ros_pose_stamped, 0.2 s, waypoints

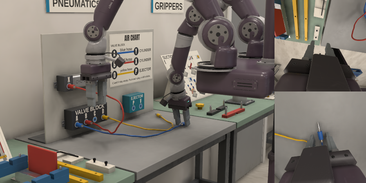R 372 -226 18, -6 -25 -97, -99 16 2, 39. L 389 367 215, -1 0 -100, -7 -100 0, 39. Base. Camera -421 1400 488, 53 -83 -18, -84 -54 0
right_pose: {position: {x: 0.3725, y: -0.2265, z: 0.0178}, orientation: {x: 0.644, y: -0.754, z: 0.077, w: 0.105}}
right_gripper: {position: 0.0394}
left_pose: {position: {x: 0.3893, y: 0.3667, z: 0.2149}, orientation: {x: 0.999, y: -0.038, z: -0.003, w: 0.002}}
left_gripper: {position: 0.0393}
base: {forward: 0.0000, left: 0.0000, turn_left: 0.000}

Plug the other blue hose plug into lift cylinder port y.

right_pose: {position: {x: 0.3718, y: -0.2266, z: 0.0146}, orientation: {x: 0.644, y: -0.754, z: 0.078, w: 0.103}}
left_pose: {position: {x: 0.3890, y: 0.3668, z: 0.2149}, orientation: {x: 0.999, y: -0.037, z: -0.003, w: 0.002}}
base: {forward: -0.0001, left: -0.0001, turn_left: 0.000}
